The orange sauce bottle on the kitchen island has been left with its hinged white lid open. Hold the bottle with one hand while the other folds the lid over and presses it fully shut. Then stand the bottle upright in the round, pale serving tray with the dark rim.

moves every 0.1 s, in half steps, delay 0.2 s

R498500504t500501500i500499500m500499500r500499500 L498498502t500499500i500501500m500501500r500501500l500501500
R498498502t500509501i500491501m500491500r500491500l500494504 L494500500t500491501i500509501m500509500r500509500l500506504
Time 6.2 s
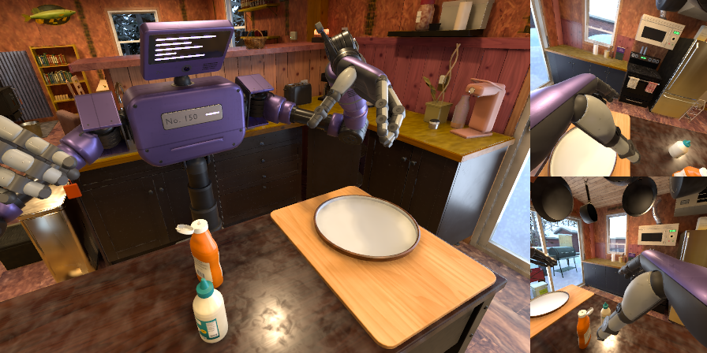C528 R399555371572568515555458428168t526482716i537682718m507683719r478684713l451681680e268620420 L552559429454566441424504565168t526518716i537318718m507317719r478316713l451319680e597606562

R500500502t500512501i500486501m500488500r500488500l500491505 L484506499t500488501i500514501m500512500r500512500l500508504
R502504502t500516501i500486500m500488500r500488500l500493504 L466516495500502500500t500485501i500514500m500512500r500512500
R506510502t500513500i500488500m500488500r500488500 L447526490t500494500i500505500m500510500r500510500
R510514499498500500500t500513500i500488500m500488500r500488500l501492503 L427536483502504500500t500495500i500503500m500505500r500505500
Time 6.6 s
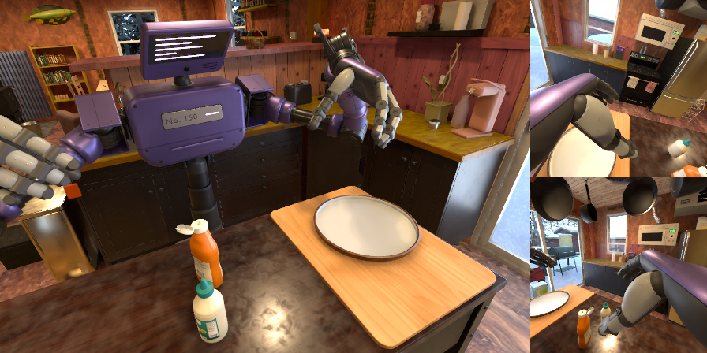C528 R400556371572568515555458428150t526494718i537668719m507672719r478672713l451673684e269621420 L549561428453566442424504565150t527506718i537332719m507328719r478328713l451327684e596607561

R512518499498500502500t500506500i500494500m500488500r500488500l501492503 L412544480502504500500i500502500m500500501r500504500l500503502
R516522499498498502500t500506500i500495500m500495500r500495500 L406548477502506500500t500493501i500505500m500499500l501505503
R520526501i500497500m500495500r500495500l500494503 L406550479502506498500t500499500i500501500m500502500
R524530498498500500500t500505500m500501500l500494503 L408550477504506500500
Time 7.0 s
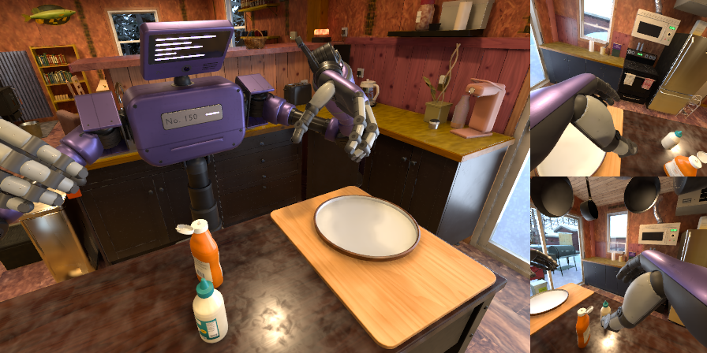C528 R403561370570570515556458429125t526507718i537657719m507658719r478659713l452665687e270622420 L529572423452567444426503567138t527499718i537337719m507332720r478334713l451331686e591612554

R526534498496500502500t500512501i500493501m500497500l500495502 L408550477e467528456
R528538498t499500500i500499500 L408548477502506500500l499498499
R530538498498498502500t500497500i500501500 L408550477502506500500
R528536498 L408552477502508500500
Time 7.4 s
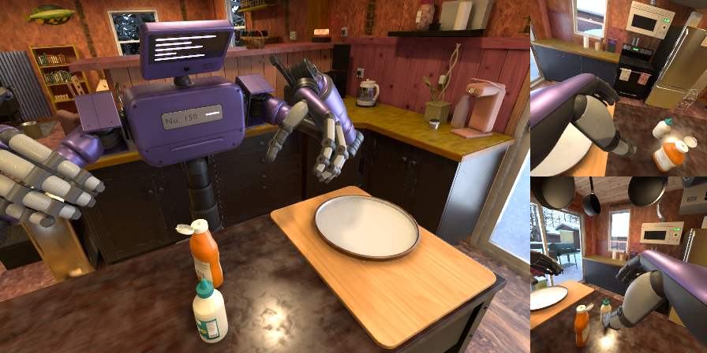C528 R410569369569571514558458430115t526513718i537652720m507656719r478656713l452659690e272626420 L510583417451569446428503569139t527501718i537336719m507335719r478334713l452336688e584617544

R528536496496500500500 L408552475502506500500
R526536498496500500500e534528496 L412554474502506502500
R524532500498500502500e534524496 L412554472502506502500e457532465
R520526499498500502500e532518494 L416556470502506500500
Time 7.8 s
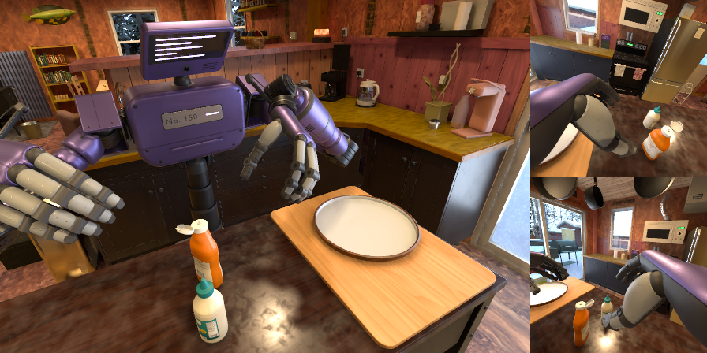C528 R415576368568572514559458431120t526509718i537655720m507655719r478656713l452659690e275630420 L492594412449570449430502571139t527501718i537336719m507335719r478334713l452337689e575623534

R518520501 L416556470502504500500
R512518501498500500500 L426556471502504500500
R510514499 L438552473
R506508500 L458538479500502502500
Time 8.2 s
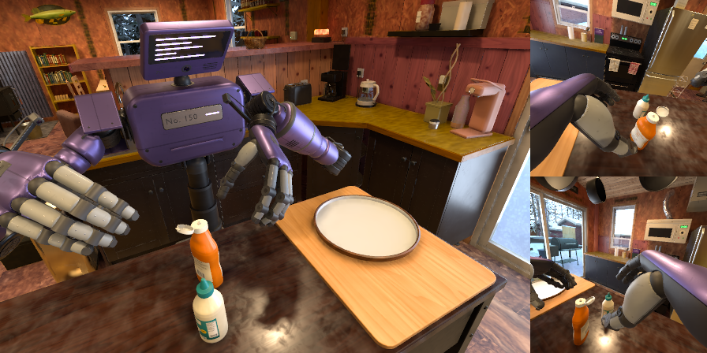C528 R419582367567573513560458432120t526509718i537655720m507655719r478656713l452659690e277633420 L474607405448571452433500574139t527501718i537336719m507335719r478334713l452337689e565628526

R504504502 L475524486
L489510493
hold
R498498502
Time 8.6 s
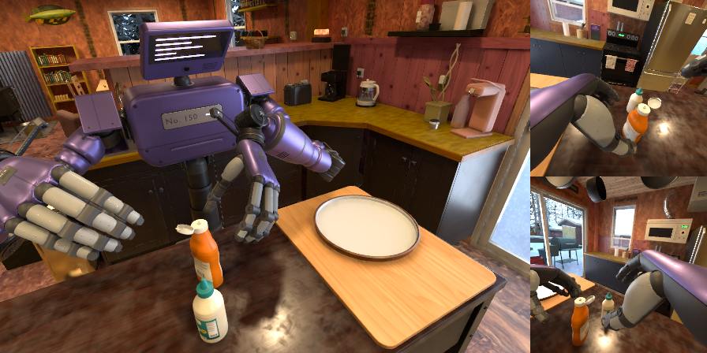C528 R421584366567573513560458432120t526509718i537655720m507655719r478656713l452659690e278634420 L468613401447571453433500575139t527501718i537336719m507335719r478334713l452337689e560632523

hold
hold
L498498502
R498498504
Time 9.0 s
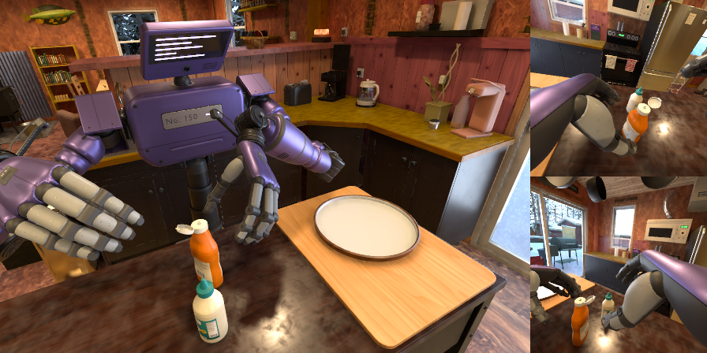C528 R421584366567573513560458432120t526509718i537655720m507655719r478656713l452659690e278634420 L468613402447571453433500575139t527501718i537336719m507335719r478334713l452337689e560632524

R496496506 L498496504
R496496504
L498496504
hold
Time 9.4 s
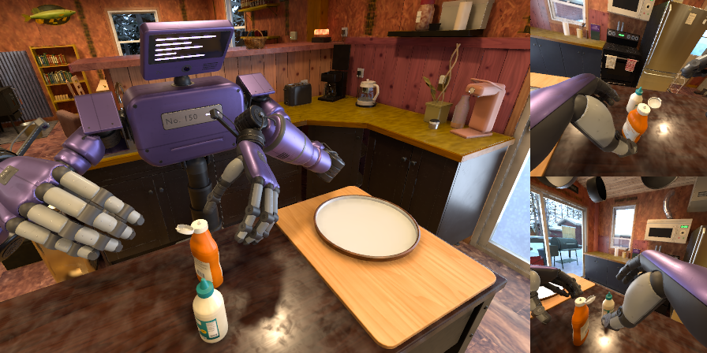C528 R420583367567573513560458432120t526509718i537655720m507655719r478656713l452659690e277634421 L468613402447571453433500574139t527501717i537336719m507335719r478334713l452337689e560632524

hold
L492504499t500494500i500505500m500505500r500505500l500506502
L485510493e496504498
L477522484t499494500i500505500m500505500r500505500l499507502
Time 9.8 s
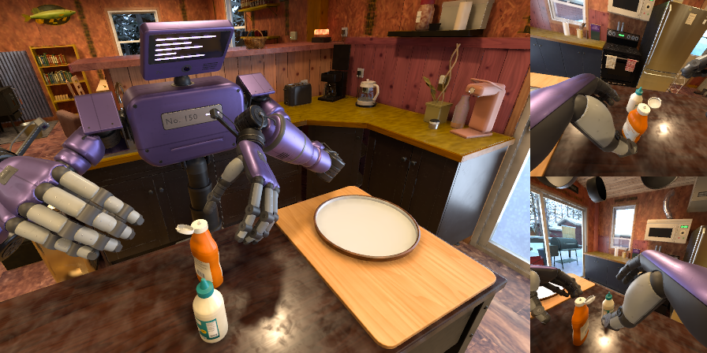C528 R420584367567573513560458432120t526509718i537655720m507655719r478656713l452659690e278634420 L468613402447571453433500574137t527500718i537336719m507336719r478335713l453339689e560632524

L470532476t499494500i500505500m500505500r500505500l499502500
L462546471t500495500i500505500m500505500r500505500
L458550469t500495500i500505500m500505500r500505500l499496498
L462546471t500495500i500505500m500505500r500505500
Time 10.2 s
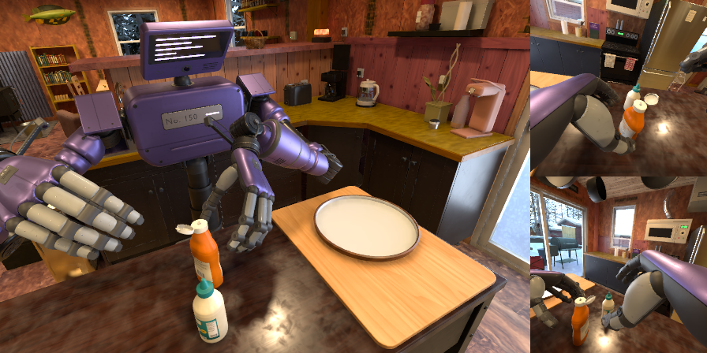C528 R420584367567573513560458432120t526509718i537655720m507655719r478656713l452659690e278634420 L461622395447571454434499575121t526491717i537345719m507344719r478343713l454353694e556635521

L468538476498498500500t500495500i500505500m500505500r500505500
L479526486t500495500i500505500m500505500r500505500e484514497
L485514493t500495500i500505500m500505500r500505500l498489497
L492504499t500495500i500505500m500505500r500505500
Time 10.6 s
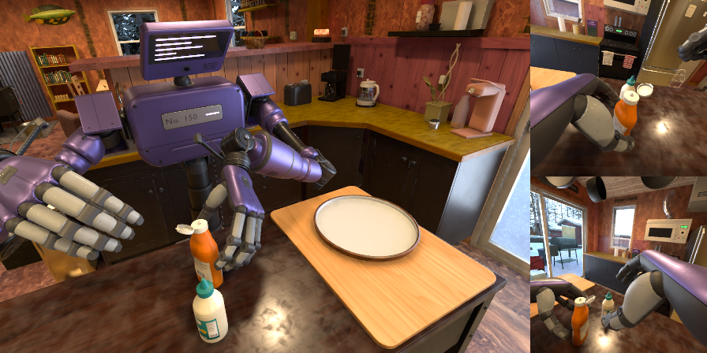C528 R420584367567573513560458432120t526509718i537655720m507655719r478656713l452659690e278633420 L455629390447571453433500574109t526485717i537351719m507350719r478349713l454354694e550639519

Lt500495500i500505500m500505500r500505500
Lt500495500i500505500m500505500r500505500
Lt500495500i500505500m500505500r500505500
Lt500496500i500505500m500505500r500505500
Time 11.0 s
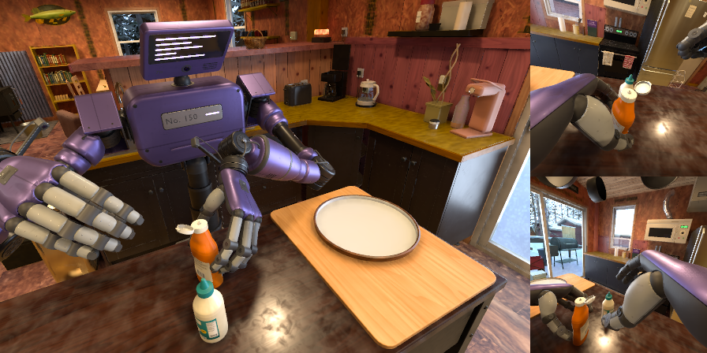C528 R420584367567573513560458432120t526509718i537655720m507655719r478656713l452659690e278634420 L454630390447571453433500574099t526480718i536356719m507355719r478354713l452345692e549639519

Lt500496500i500505500m500505500r500505500
Rt518510502i501512498m500504501r500501500 Lt500496500i500505500m500505500r500505500
Rt568547494i503533493m500529501r499513500l499503499 Li500505500m500505500r500505500
Rt596591468i506565476m500563493r497536498l493518492 Lt500497500i500505500m500505500r500505500
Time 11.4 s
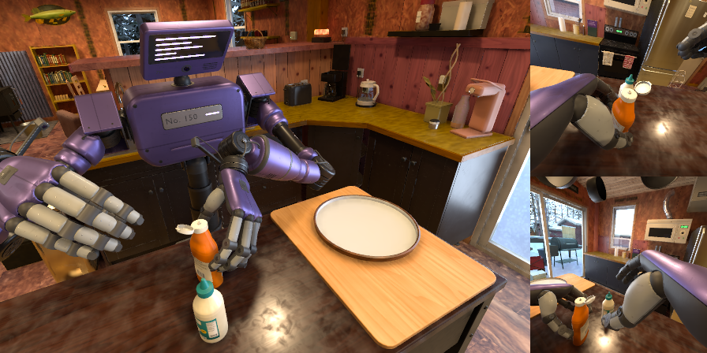C528 R420584367567573513560458432120t537513719i537661719m507658720r478656713l452659690e278634420 L454630390447571453433500574086t526475718i536363719m507362720r478361713l452345692e549639519

Rt577624435i508577458m500596467r494565482l487531483 Lt500497500i500505500m500505500r500505500
Rt509628419i507557462m501581460r493570469l482547466 Lt500497500i500499500m500505500r500505500
Rt477586441m501539476r495552469l486534473 L498498502t500497500m500505500r500505500
Rt477538473i502510489m501511489r498518487 Lt500497500i500498500m500501500r500505500
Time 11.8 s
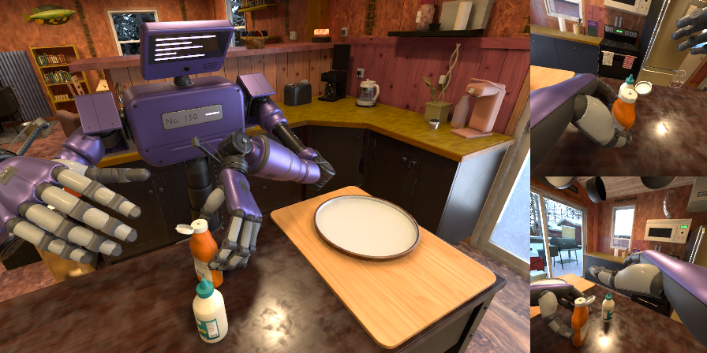C528 R421584367567573513559458432082t631638659i545740681m507753693r473721697l439691673e277634421 L454630390447571453433500574079t526472718i536366719m507367720r479367713l452345692e549639519

Rt487508498i496493508m500493505r499505496l497507492 Lt500497500r500505500
Rt495483514i485445540m498448528r501473518l499495504 Lt500496500r500505500
Rt484458522i483387552m499356519r505395525l506444528 Lt500499500i500501500m500502499r499500500
Rt467434517i489363534m502332459r511339474l522376508 Lt500499500i500502500
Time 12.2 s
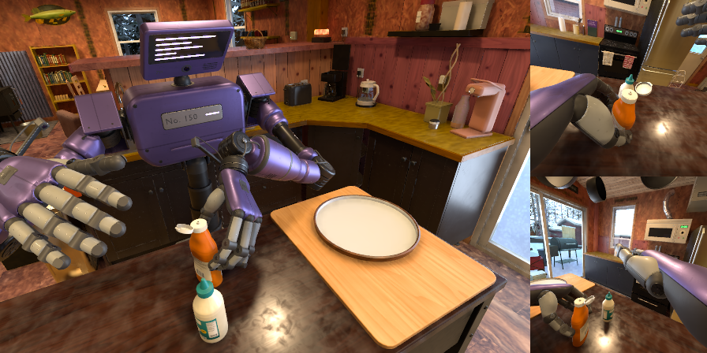C528 R420583367567573513560458432028t600670643i536717700m507730706r471727693l431708657e278634420 L454630390447571453433500574077t526469718i536364719m507368720r479374713l452345692e549639519

Rt446422496i498395507m505376421r511364417l528369453 Lt500498500m500503500r500499500
Rt452440488i501449495m504454429r508436412l517418428
Rt470465488i500485497m502492471l509480446 Li500501500
Rt488489496i500496499m500499490r500500488l505500480 Lt500497500i500501500m500503500r500501500
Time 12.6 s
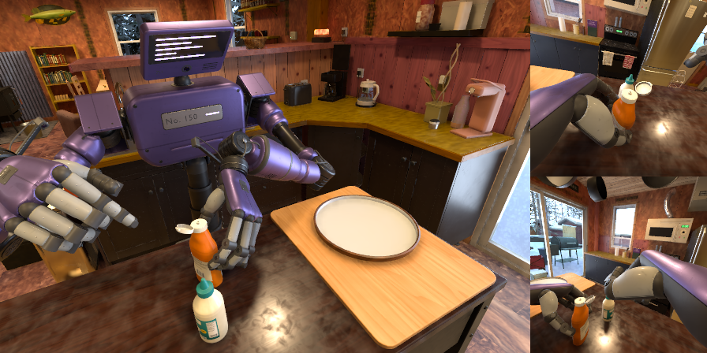C528 R420584367566574513560458432000t551590647i530594721m510577641r483570628l456568626e278633420 L454630390447571453433500574076t527469718i536366719m507369720r478372713l452345692e549639519

Rt496496497i500492498m500500496l502500492 Lm500503499
Ri501492498 Lt500490499i500504500m500504499
R502502504r500500499 Lt501483497i500508499m500506498l500498499
R508512505 Lt501479496i500509498m500507498
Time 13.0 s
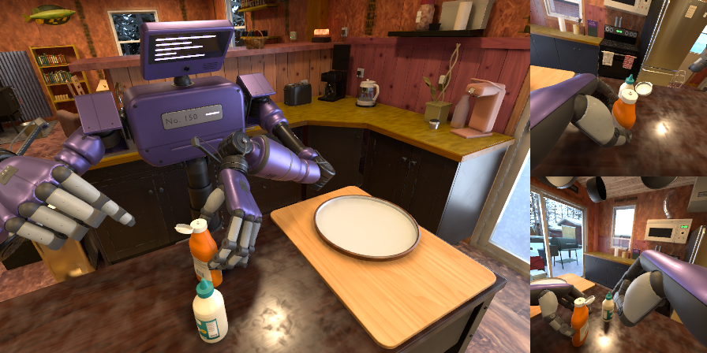C528 R420584367567573513560458432000t538578641i530586719m511576631r483570616l461568605e278634420 L454630390447571453433500574074t527469718i536367719m507370720r478373713l452345692e549639519

R521528507 Li500508499
R533542508 Lt501480497i500510499m500509498r500501500l499496499
R543556511 Lt501481497
R549564512e541546507 Lm500510498
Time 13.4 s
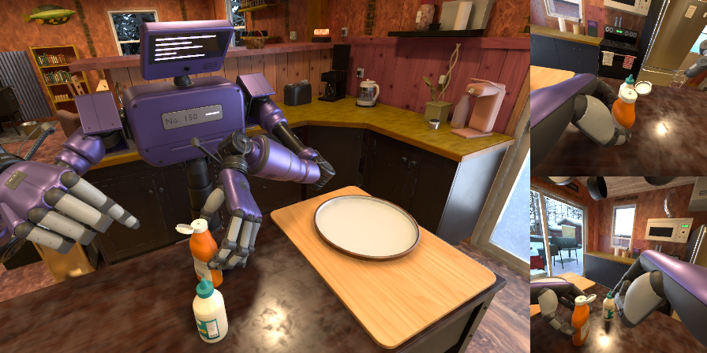C528 R426591368566574513560458432000t537577640i531582717m511576630r483570616l461568605e279637421 L454630390448571453433500574072t527466717i537368719m507369720r478374713l453347692e549639519

R545560513e541544507
R537546511e536536505
R529524514e534522499
R528504522e536510493
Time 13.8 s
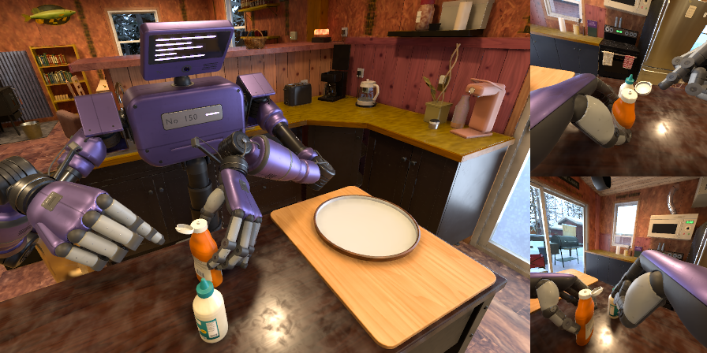C528 R435602369567573513560458432000t537577640i531582717m511576630r483570616l461568605e283644424 L454630390447571453433500574072t527467717i537369719m507369720r478374713l452344691e549639519

R524486526e535502487
R520476529e535496483
R518474529e535494481
R518472529498500500500e537494483
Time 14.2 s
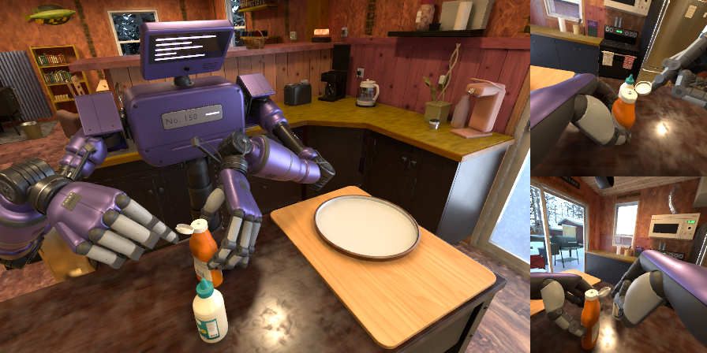C528 R441601375567573513560458432000t537577640i531582717m511576630r483570616l461568605e287645422 L454630390448571453433500574072t526467717i537369719m507369720r478374713l452344691e549639519

R520472531
R520472529i499503501
R520476531i499502501
R520478533
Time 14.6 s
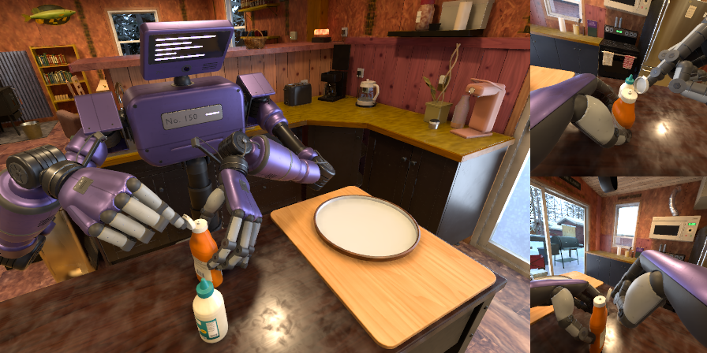C528 R445596380566574512560458432000t537577640i531582717m511576630r483570616l461568605e292643419 L454630390447571453433500574072t526467717i537369719m507369720r478374713l452344691e549639519

R523488536
R525496536
R522504532i500498500
R518510527i500500501e530520504
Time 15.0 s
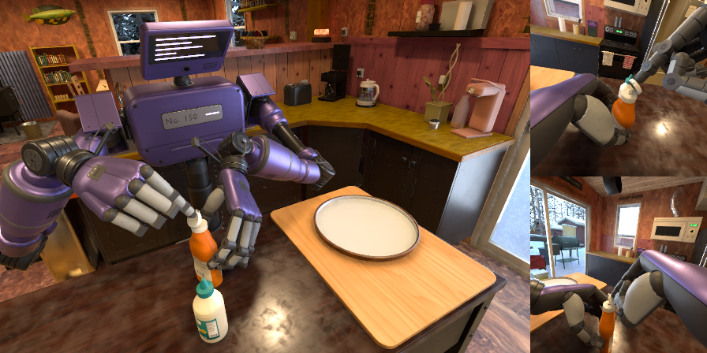C528 R450594387566574512560458432000t537577640i530584718m511576630r483570616l461568605e297642417 L454630390447571453433500574072t526467717i537369719m507369720r478374713l452344691e549639519

R511516519
R505520512
R500520504
R498518500
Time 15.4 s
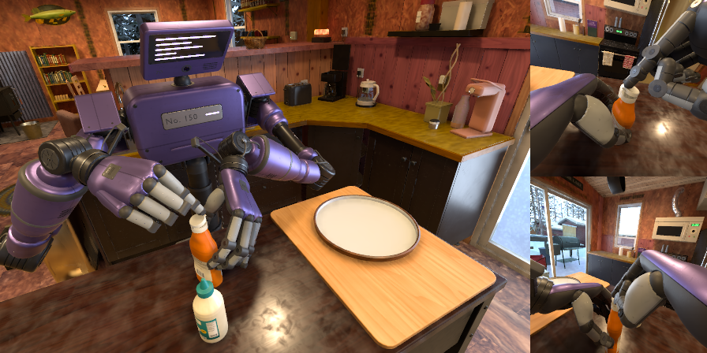C528 R453598390567574512560457432000t537577640i530584718m511576630r483570616l461568605e299645419 L454630390447571453433500574072t526467717i537369719m507369720r478374713l452344691e549639519

R498518500
R500524500
R500524498
Ri500498499
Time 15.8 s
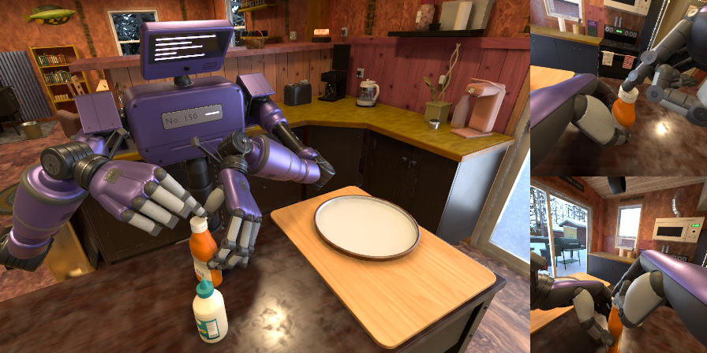C528 R453599391568573512559456432000t537577640i530585718m511576630r483570616l461568605e297647420 L454630390447571453433500574072t527467717i537368720m507369720r478374713l452344691e549639519

R502520498
hold
Ri499501500
R500510498
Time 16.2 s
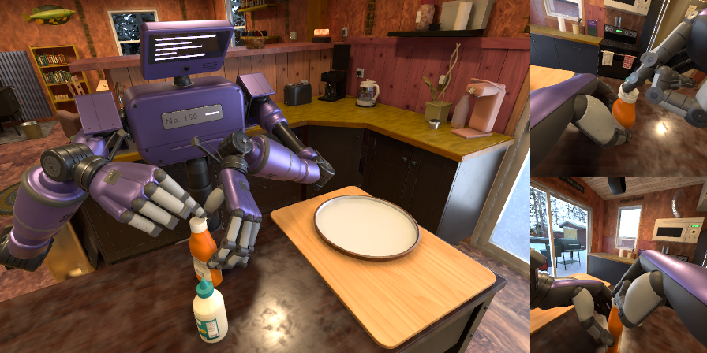C528 R453599391568572512559456433000t537577640i531583718m511576630r483570616l461568605e297647421 L454630390447571453433500574072t527467717i537369720m507370720r478374713l452344691e549639519

R500500498i498502501
R496474500502502504500
R488444503e528468474
R472414506500506502500i499500500e524456468 L498490504
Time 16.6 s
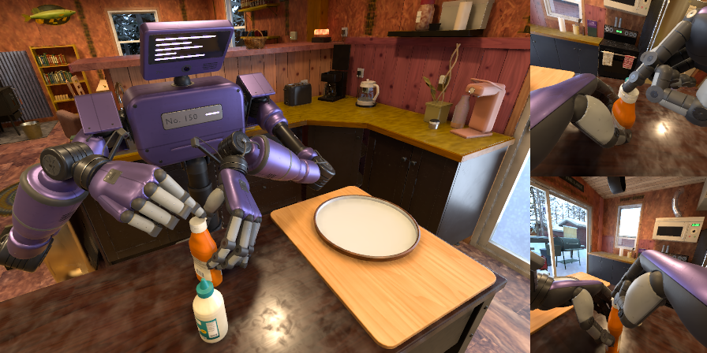C528 R452596390567573512559458431000t537577640i530584718m511576630r483570616l461568605e297645419 L454630390448571453433500574072t527467717i537369719m507370720r478374713l452344691e549639519

R457404509498510502500i500499500e512446467 L498480504
R438410509498510500500e490446477 L502458504
R423420510500510500500e473454486 L506434506
R410436505500510500500e458464497 L525416514
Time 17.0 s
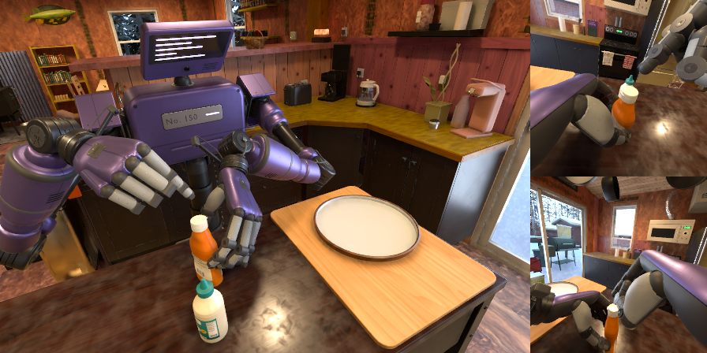C528 R442577391568573507554457427000t537577640i530584718m511576630r483570616l461568605e297634413 L455625390447570452433500574072t526467717i537369720m507369720r478374713l452344691e549638518

R402452501500508502500e446472506 L546414523
R410468497500506502500e443484514 L570432529
R419482496500506502500e449492518 L585458534
R441494494e467498514 L593478537
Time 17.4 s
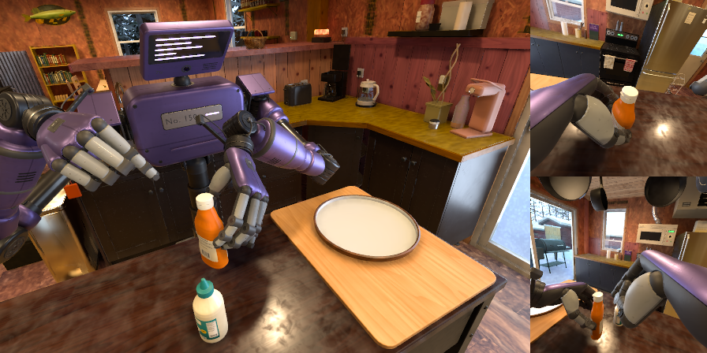C528 R422568390569573502548456424000t537577640i530584718m511576630r483570616l461568605e283627415 L466610395448571453433500574072t526467717i537369720m507370720r478374713l452344691e555629518

R464498497502502504500e486500507 L597490539
R482498497 L599494539
L601496539
L597496541e555508572
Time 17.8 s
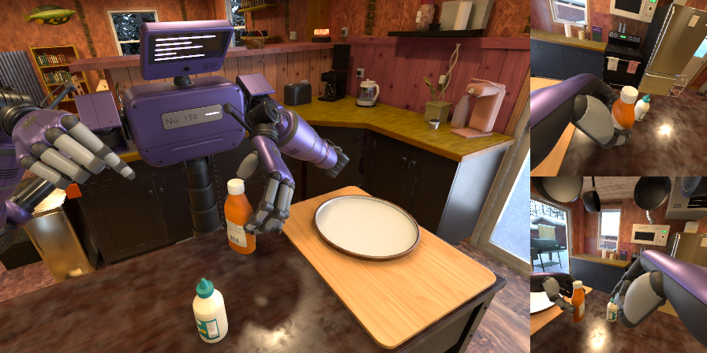C528 R416567389568573501547457423000t537577640i530584718m511576630r483570616l461568605e276627418 L487609402447570453433500574072t526467717i537369720m507370720r478374713l452344691e569630531

L597496539e553504572
L597496539e547502573
R498498504 L597496541e543502573
L597494541e539500571
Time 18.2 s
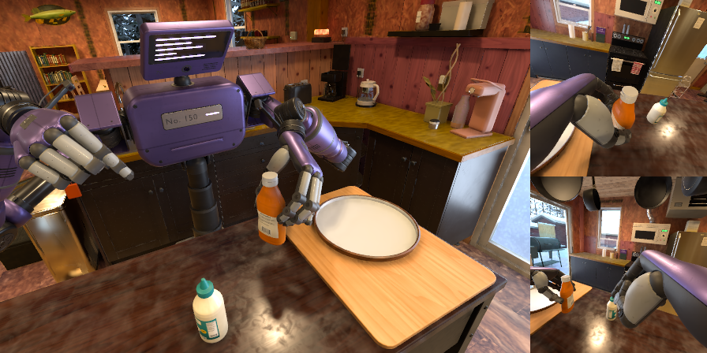C528 R416568389568574501547458423000t537577640i530584718m511576630r483570616l461568605e276626418 L508609410447570453433500575072t526467717i537369720m507370720r478374713l452344691e581631548

L597496539e535498568
L597494537e533496568
L595494539e529496566
L595494541e525496564
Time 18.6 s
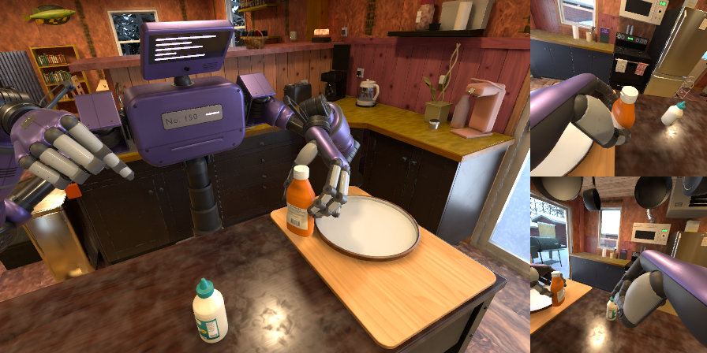C528 R416568389568574501547458423000t537577640i530584718m511576630r483570616l461568605e276626418 L529609418447570453434500575072t526467717i537369720m507369720r478374713l452344691e590630565

L595494539e523494563
L597496539
L597494539
L595494539
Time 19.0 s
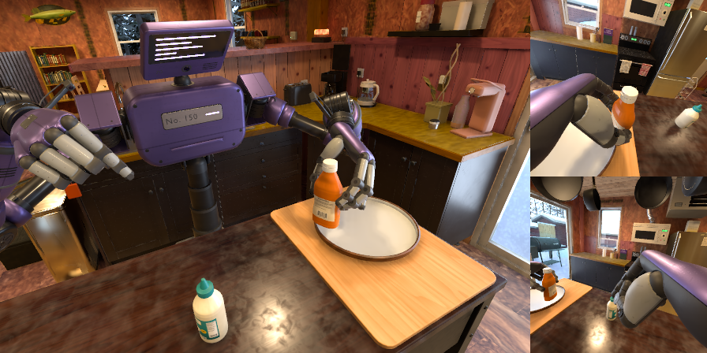C528 R416568389568574501547458423000t537577640i530584718m511576630r483570616l461568605e276626418 L550609426447570453434500575072t526467717i537369720m507370720r478374713l452344691e596628582

L595496539500496498500
L595504539
L591516537
L570532531
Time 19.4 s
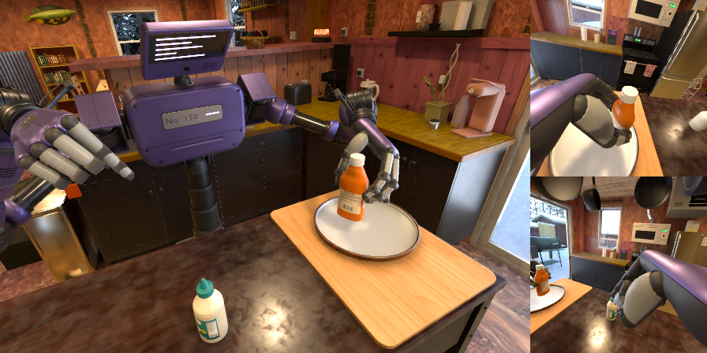C528 R416568389568574501547458423000t537577640i530584718m511576630r483570616l461568605e276626418 L569610432447571453433500575072t526467717i537369720m507369720r478374713l452344691e600626596

L548544523
L523540512
L506526506
L498510502
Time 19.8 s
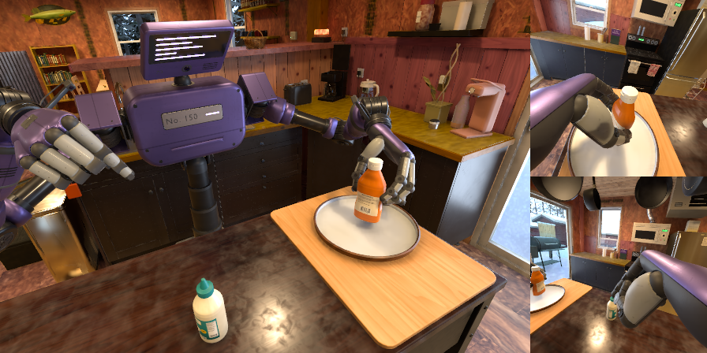C528 R416568389567574501547458423000t537577640i530584718m511576630r483570616l461568605e276626418 L581619437447570452433500574072t526467717i537369720m507369720r478374713l452344691e600627607

hold
hold
hold
hold
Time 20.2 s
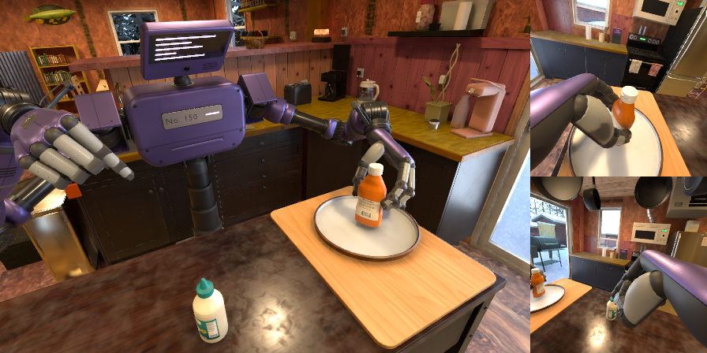C528 R416568389567574501547458423000t537577640i530584718m511576630r483570616l461568605e276626418 L580621436448571452433500574072t526467717i537369720m507369720r478374713l452344691e599628607

hold
hold
L498492506t503481497i499510498
hold
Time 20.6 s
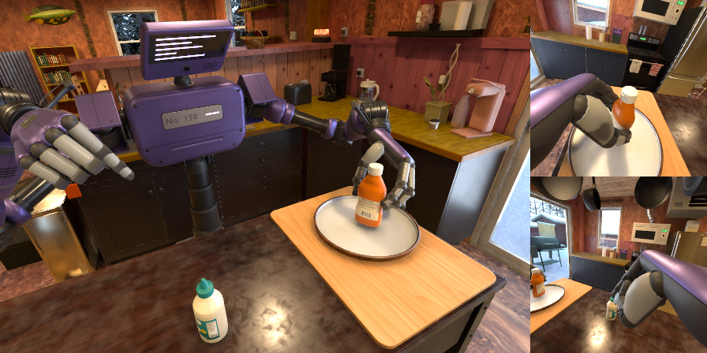C528 R416568389567574501547458423000t537577640i530584718m511576630r483570616l461568605e276626418 L580621436448571452433500574072t526467717i537369720m507369720r478374713l452344691e599628607

hold
hold
L500496502
L500498502
